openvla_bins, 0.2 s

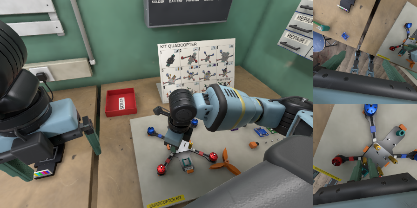R 69 155 549, 0 73 69, 44 -61 65, 19. L -176 107 284, 0 73 68, 91 -29 31, 110. Base. Head -25 43. Camera 1369, 0 -73 -68

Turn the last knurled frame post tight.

128 128 128 128 62 67 43 128 128 128 128 128 128 255 128 128 128 128 128
